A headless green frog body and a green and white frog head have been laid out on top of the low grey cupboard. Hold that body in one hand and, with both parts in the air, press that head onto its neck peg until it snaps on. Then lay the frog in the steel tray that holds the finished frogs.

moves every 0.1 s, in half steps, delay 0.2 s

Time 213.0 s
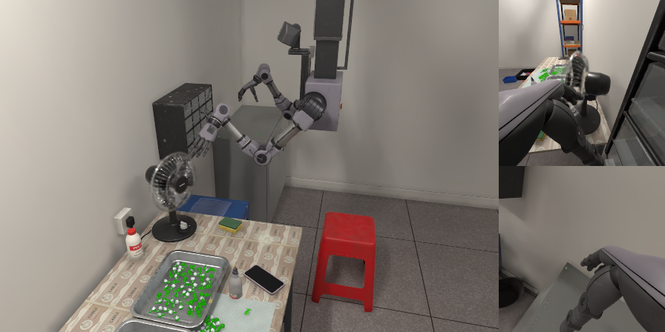C527 R496676852500600500403500525096t515488623i526605624m505606625r484606622l460602603e565694841 L430679664442581502507503600096t515512623i526395624m505394625r484394622l460398603e514702686

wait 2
Rr501490501l500498501
Rr504458494l505476507
Rr505437467l511447495
Rr503450447l512440467
Rr501478457l507462454
Rr500496480l501490466
Rr500499493l499502485
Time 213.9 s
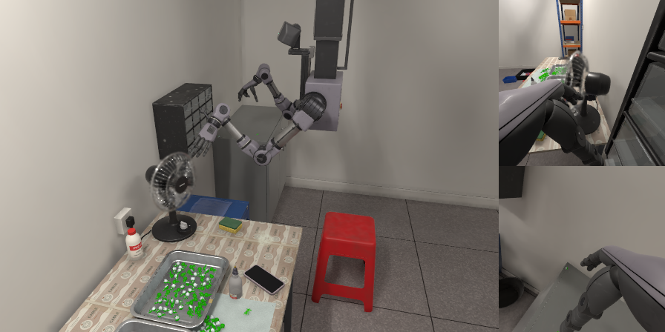C527 R496676852500600500403500525096t515488623i526605624m505606625r489543590l472548597e565694841 L430679664442581502507503600096t515512623i526395624m505394625r484394622l460398603e514702686

Rr500500495l500501494
Lm500502500
Lm500519499r501511501l500502501
Rl500500499 Lm500544485r504542494l505524507
Lm500555462r505563467l511553495
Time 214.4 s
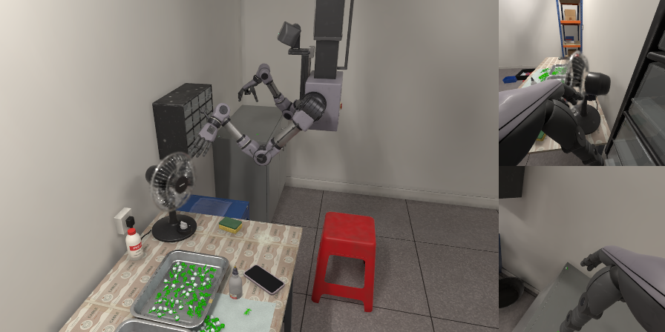C527 R496676852500600500403500525096t515488623i526605624m505606625r489540567l473538561e565694841 L430679664442581502507503600096t515512623i526395624m505394625r484394622l460398603e514702686

Li500501500m500541456r503550447l512560467
Lm500517469r501522458l507538454
Lr500504480l501510466
Li500499500m500501494r500501493l499498485
Lm500500496r500500495l500499494
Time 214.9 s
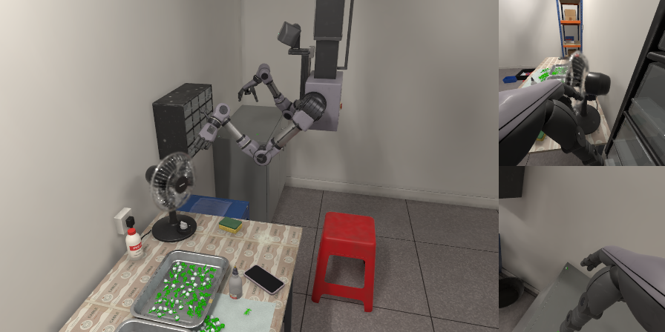C527 R496676852500600500403500525096t515488623i526605624m505606625r489540566l473538560e565694841 L430679664442581502507503600071t515512623i526396625m505456581r489460575l474464576e514702686

Lr500499496 B500496506
B501488521
Ll500500499 B503477538
B505469550
B505466555
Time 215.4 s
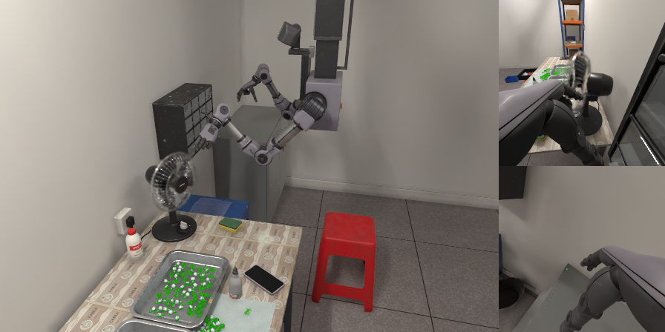C527 R493677851500600500403500523096t515488623i526605624m505606625r489540566l473538560e563694842 L433679661442581500504503600072t515512623i526395625m505456575r489460566l473463560e516702686

B504470549
B503479536
B501491516
hold
hold
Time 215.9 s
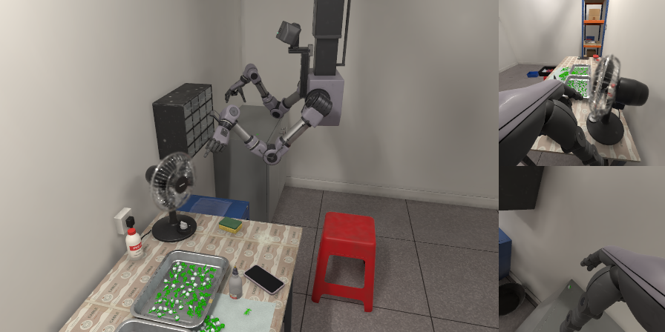C527 R474676847500600500400500505096t515488623i526605624m505606625r489540566l473538560e544694850 L448679650443581490487503599072t515512623i526395625m505456575r489460566l473462560e526702689

hold
hold
hold
hold
R495504503498504501500t500501500i500499500m500499500 L504514503500504496500t500499500i500502500
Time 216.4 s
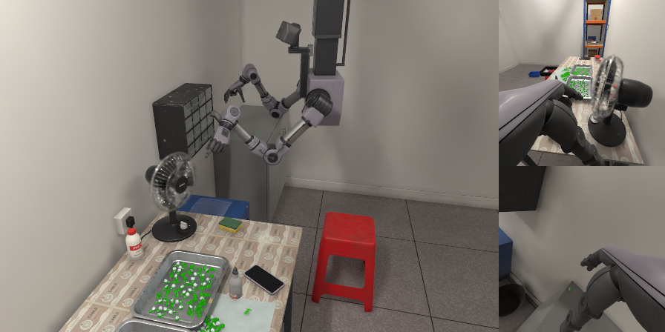C527 R474676847500600500400500505096t515488623i526605624m505606625r489540566l473538560e544694850 L448679649443581490487503599072t515512623i526395625m505456575r489460566l473462560e526702688

R488506508496510500500t500504501i500496501m500495500 L507528506500510491500t500496501i499505501
R484512512493516499500t500508501i499493501m500492500 L514546507499516485500t500492501i499507501
R478514515491520500500t500510501i499491501m500490500 L519556507500520480500t500490501i499509501
R475520516491522500500t500511500i499490500m500489500 L522566509500524478500t500489500i499510500
R472522520491526500500t500510500i499490500m500489500 L526572512500526476500t500490497i499510496
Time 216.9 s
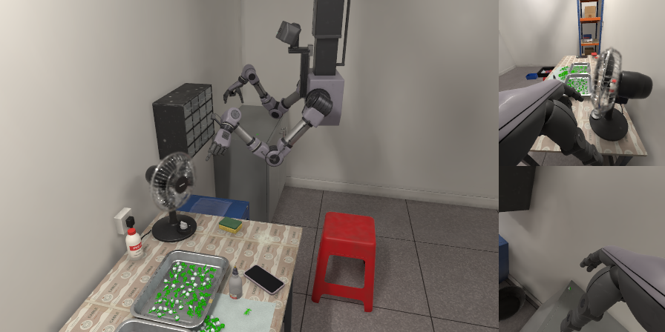C527 R471678848500600497401500512094t515492624i525601625m505602625r489540566l473538560e544695849 L450685650448585493494504600065t515508624i525400625m505456575r489460566l473462560e529705688

R470524521491528500500t500510500i499490500m500489500 L530574512499528474500t500490491i499510491
R472526520491528500500t500511500i499490500m500489500 L535572512499528474500t500490487i499510487
R472528520491528500500t500511500i499490500m500489500 L536570512500528476500t500490487i499509488
R474530521493528499500t500511500i499490500m500489500 L537568513501528475500t500490492i499509493
R474532521495528498500t500510500i499489500m500490500 L540566514501528475500t500490497i499509497
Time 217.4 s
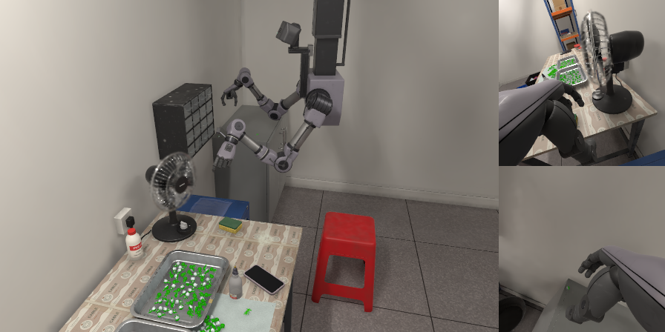C527 R464684853499599487406503535061t515509624i524584626m505584625r489540566l473538560e541696845 L459705654468595503519504598038t515490616i524418617m505456575r489460566l473462560e541712686

R474534521495528498500t500508500i499495500m500495500 L544564514502530477500t501496500i500504499m500500499r500500499l500500499
R475538518495528498500t500502500i500496500m500497500 L547564515502530477500t500499500r500499500l500500499
R478540519496528497500t500499500 L549562514502530477500t500498500i500501500r500500501l500500501
R477540517497530499500t500504499i500495499m500496499r500500499l500500499 L551560514503530479500t500492497i499509497m500500498r500500499l500500499
R479540517499530498500t500501500i500499500m500499500r500501500l500500499 L551556514503530479500t500500499i500501500m500500501r500501500l500500501
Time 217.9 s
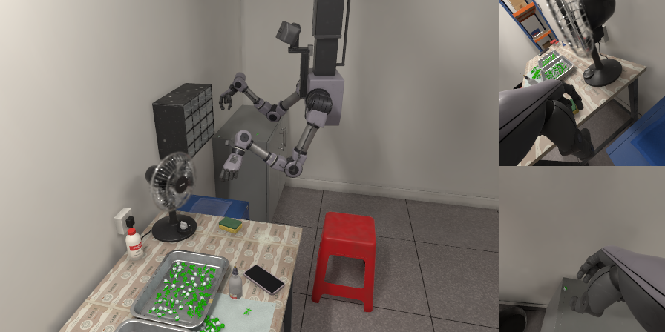C527 R457693858497598481419508558035t515522624i523572626m505572625r489540566l473538560e538697840 L471723658492599509545496589022t516479609i523428609m505456574r489460566l473462559e554718683

R481544516500528496500t500502500i500499500m500499500l500499500 L554556516503530479500t500500499i500501500m500500501
R481546516500528496500i500502500m500501500l500500501 L557554517505532478500t499502501i500497502r500500501l500500501
R483548515503528496500i500501500m500501500 L559548516506530480500t500500501
R484552512505530496500 L560546514506530480500
R486556507505530496500 L562546515507532481500
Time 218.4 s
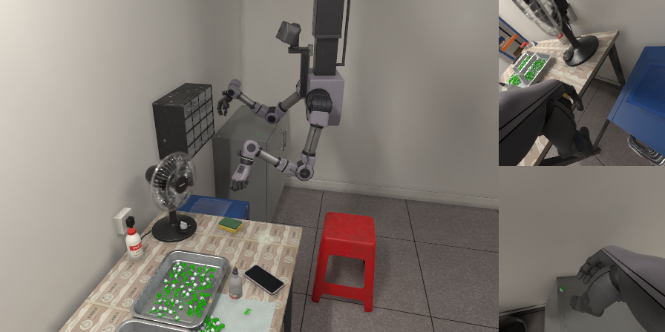C527 R451704863495598481438512577031t515523624i522570626m505570625r489541566l473537559e535698834 L486739662515598511566482573018t516476608i523431609m505456574r489460566l473462560e569722681

R486556507507528497500 L562544515507532481500
R488558503511526495500 L565540516507532481500
R488560499513524494500 L565536516508530483500
R488554494512522497500 L557530513508526485500
R492546493512516497500 L547524511507522488500
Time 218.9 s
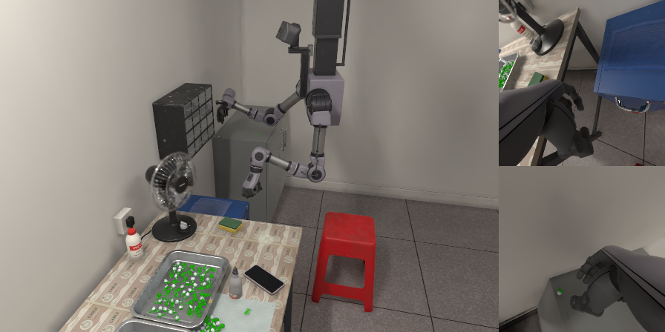C527 R447720866495599487461510592032t515523624i523571626m505570625r489541566l473538560e532698825 L504751666536593508580465549018t516476608i523431610m505456574r489460566l473462560e584723678

R494536492510512498500 L536518510505518491500
R495526494508508498500 L525510506504512494500
R496514495 L512506503503506496500
R499504498 L504502500
hold
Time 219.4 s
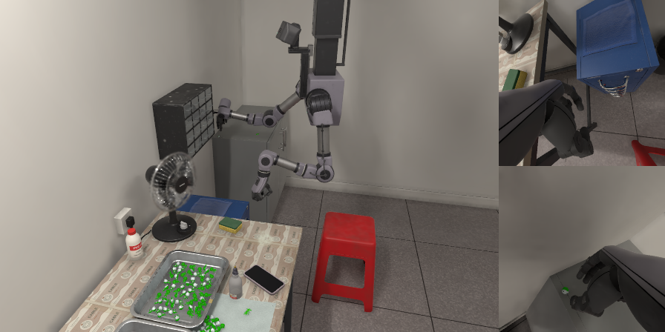C527 R445731865497600497475502597032t515523624i523571626m505570625r489541566l473538560e530698819 L517756669546589505584455531018t516476608i523431610m505456574r489460566l473462560e593722677

hold
hold
hold
R495514503
R489526505
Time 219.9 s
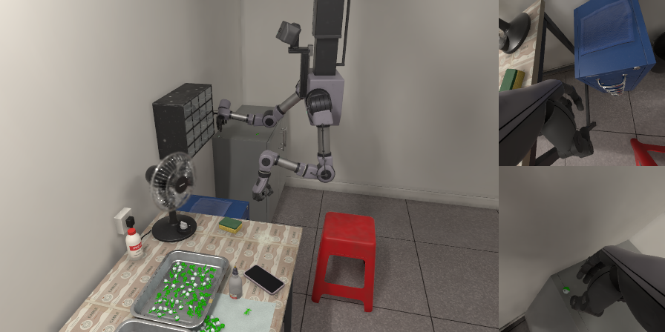C527 R445732864497600498475501597032t515523624i523571626m505570625r489541566l473538560e530698818 L517757669547588505584454530018t516476608i523431610m505456574r489460566l473462560e594722676

R487528506
R489522505
R495522503
R498524501
R500524500 L500500500
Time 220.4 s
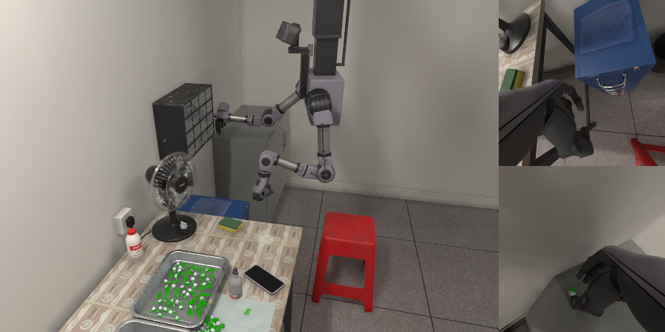C527 R442738866497600498475501597032t515523624i523571626m505570625r489541566l473538560e528697818 L517756669547588505584454530018t516476608i523431610m505456574r489460566l473462560e594722676

R500520500
R500516500
R500512500
R500510500
R500506500
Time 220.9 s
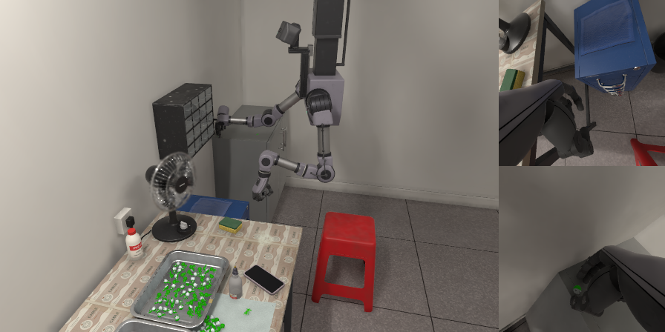C527 R442743866497600498475501597032t515523624i523571626m505570625r489541566l473538560e528697818 L517756669547588505584454530018t516476608i523431610m505456574r489460566l473462560e594722676

R500502500
hold
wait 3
R500504500
R500506500
hold
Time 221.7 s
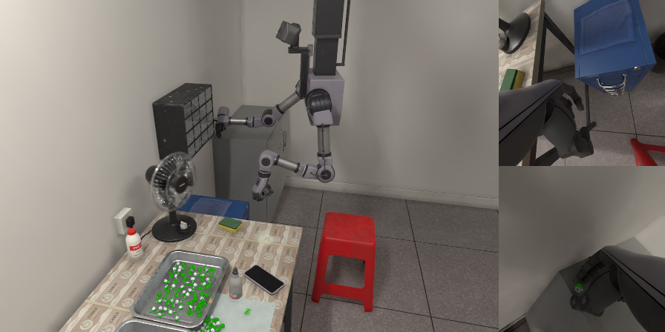C527 R442744866497600498475501597032t515523624i523571626m505570625r489541566l473538560e528697818 L517756669547588505584454530018t516476608i523431610m505456574r489460566l473462560e594722676

hold
hold
Rm500501501
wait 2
R502500499
R500498500
R501498502m500501501
hold
R501500502m500500499
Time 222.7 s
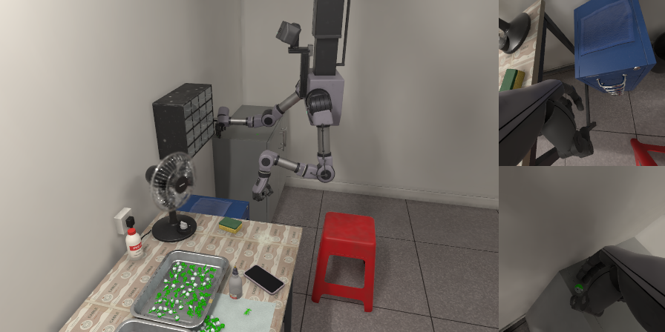C527 R442744866497600498475501597032t515523624i523570626m505570626r489541566l473538560e528697818 L517757669547588505584454530018t516476608i523431610m505456574r489460566l473462560e594722676

R501502502m500500499
hold
R500502500
hold
hold
Rt500503500i500496500m500497500
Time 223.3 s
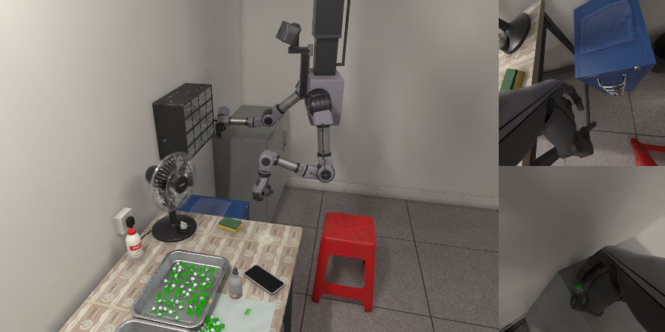C527 R442745866497600498475501597032t515523624i523570626m505570625r489541566l473538560e529697818 L517756669547588505584454530018t516476608i523431610m505456574r489460566l473462560e594722676

Rt500504500i499494500m500496500
Rt500504500m500496500
Rt500504500i499494499m500496500
Rt500504500i499494499m500496500
Rt500504500i500495500m500496500
Rt500504500i500496500m500496500
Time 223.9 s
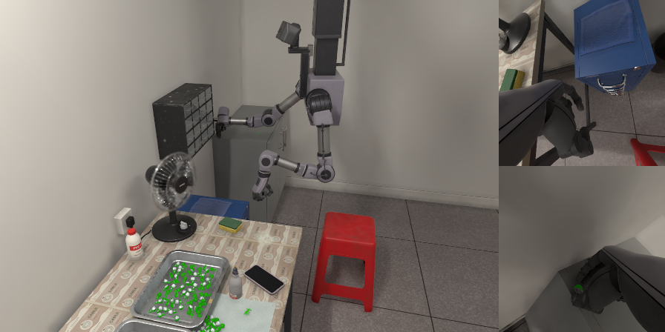C527 R442745866497600498475501597020t515529624i522563625m505565625r489541566l473538560e529697818 L517756669547588505584454530018t516476608i523431610m505456574r489460566l473462560e594722676

Rt500504500i500496500m500496500
Rt500504500i500495500m500496500
Rt500499500i500501500m500496500
Ri500501500m500496501
Rm500496501
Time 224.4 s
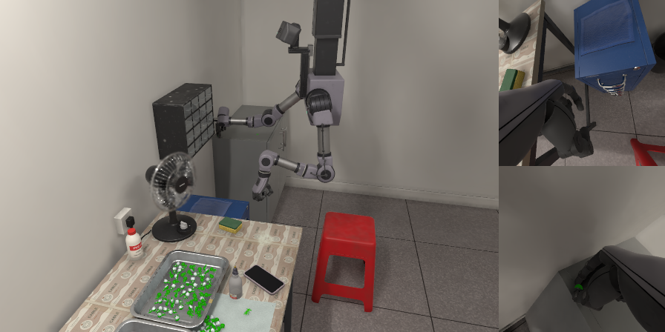C527 R442744866497600498475501597011t515533625i521558626m505559625r489541566l473538560e529697818 L517756669547588505584454530018t516476608i523431610m505456574r489460566l473462560e594722676

Rm500495500
Rm500494500
Rt500506499i500497499m500498499r500500499l500500499
Rt500509498i500496499m500499498r500500497l500500497
Rt500510498i500495499m500498498
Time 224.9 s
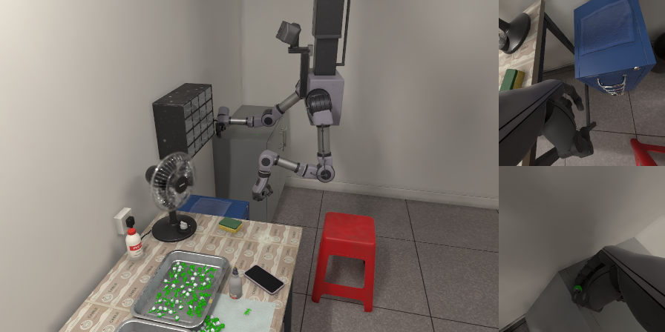C527 R442744866497600498475501597011t515530625i521559626m505553626r489541566l473538560e528697818 L517757669547588505584454530018t516476608i523431610m505456574r489460566l473462560e594722676

Rt500506499i500497500m500498499r500500497l500500497
Rt500505499i500497499m500497499r500500497l500500498
Rl500500498
Rt500506498r500501497l500501498
R500500500
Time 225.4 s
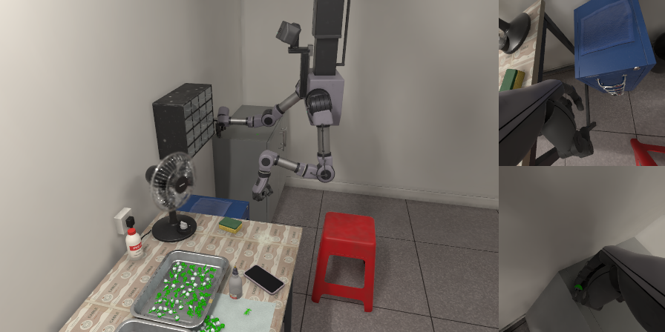C527 R442744866497600498475501597008t515533625i521557625m505555625r489541562l473538556e529697818 L517756669547588505584454530018t516476608i523431610m505456574r489460566l473462560e594722676

R500496500t500507498r500501498
R500490500i500497499m500496498l500501499
R500484500
R500482500r500500499l500501499
R500482500t501507498i500496499l500500499
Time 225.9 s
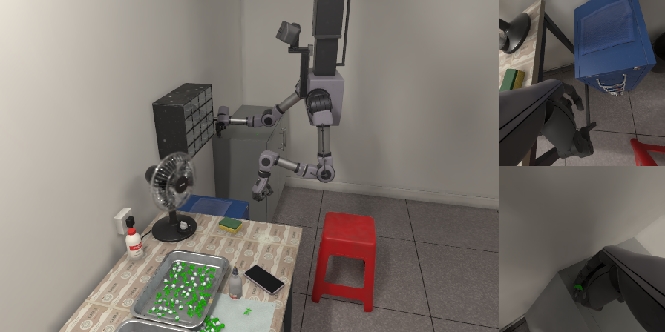C527 R442743866497600498475501597008t515533624i521557625m505555625r488542559l473539554e528697818 L517757669547588505584454530018t516476608i523431610m505456574r489460566l473462560e594722676

R500476500l500500499
R498470501
R500468500
R500466500
R500468500
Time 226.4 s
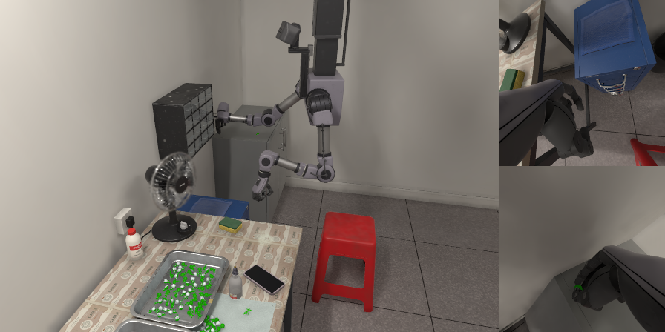C527 R442736866497600498475501597007t515533624i521557625m505554625r488542558l472539552e528697819 L517756669547588505584454530018t516476608i523431610m505456574r489460566l473462560e594722676

R500472500
R500480500
hold
hold
hold
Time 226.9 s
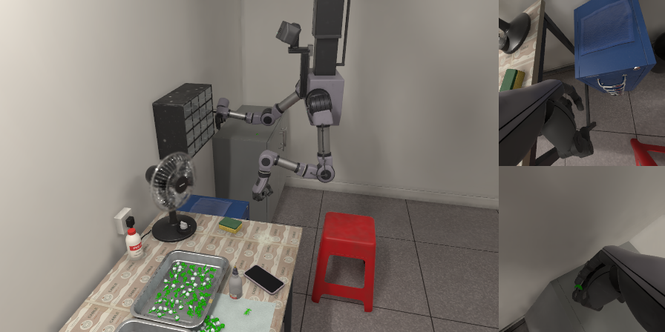C527 R442730866497600498475501597007t515533624i521557625m505554625r488542558l472539552e527696819 L517756669547588505584454530018t516476608i523431610m505456574r489460566l473462560e594722676

R500496500 L500496500
R500486500e499484498 L500486500e500486500
R498470501e499468498 L500470500e501468502
R498456501e499458498 L500456500e500458500
R500448500e497456499 L500448500e497458499
R500450500e497456499 L500450500e497458499
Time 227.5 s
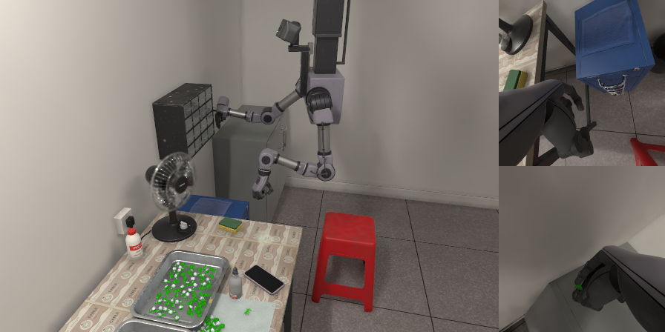C527 R442726866497600498475501597007t515533624i521557625m505554625r488542558l472539552e527692819 L517753669547588505584454530018t516476608i523431610m505456574r489460566l473462560e594719676

R500458500e499458498 L498458501e498460501
R500460500t500507498m500497499e500458500 L500460500e500458500
R500460500e500458500 L500460500e500458500
R500460500e500458500 L500460500e500458500
R500460500e500460500 L500460500e500460500
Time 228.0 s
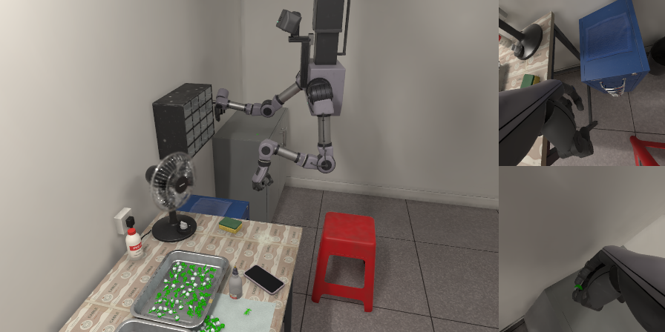C527 R442713866497600498475501597007t515533624i521557625m505554625r488542558l472539552e527680819 L517740669547588505584454530018t516476608i523431610m505456574r489460566l473462560e593708676

R500466500e502462499 L500464500e501460502
R500478500e502466499 L500476500e504464503
hold
hold
R502500499
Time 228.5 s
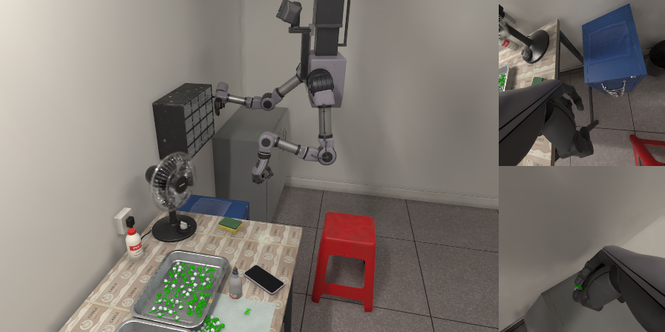C527 R442704866497600498475501597007t515533624i521557625m505555626r488542558l472539552e527670819 L517730669546588505584454530018t516476608i523431610m505456574r489460566l473462560e593697676

hold
hold
B500500499
B500500496
B501500491
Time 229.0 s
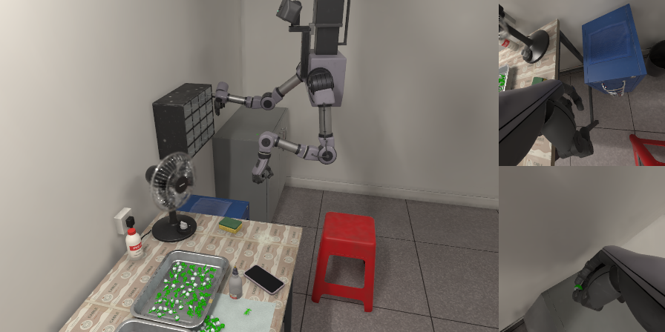C527 R442704866497600498475501597007t515533624i521557625m505555626r488542558l472539552e527670819 L517730669547588505584454530018t516476608i523431610m505456574r489460566l473462560e594696676

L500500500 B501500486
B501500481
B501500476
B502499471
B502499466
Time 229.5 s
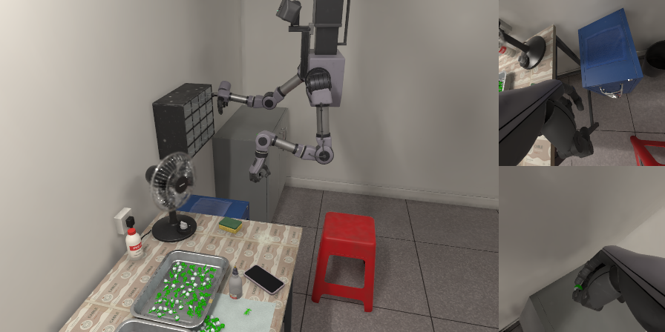C527 R448704874497600498480501598007t515533624i521557625m505555626r488542558l472539552e530670822 L513730673547588503585454526018t516476608i523431610m505456574r489460566l473462560e590696677

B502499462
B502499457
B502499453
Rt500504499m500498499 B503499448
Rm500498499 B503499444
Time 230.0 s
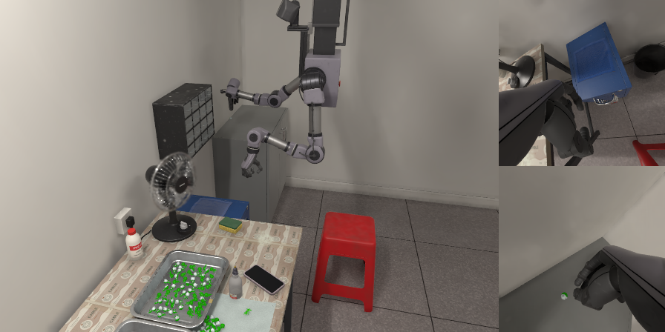C527 R467704894496600498494501600000t515539623i521554624m505552625r488542558l472539552e540670831 L502730686547588496588454513018t516476608i523431610m505456574r489460566l473462560e580696679

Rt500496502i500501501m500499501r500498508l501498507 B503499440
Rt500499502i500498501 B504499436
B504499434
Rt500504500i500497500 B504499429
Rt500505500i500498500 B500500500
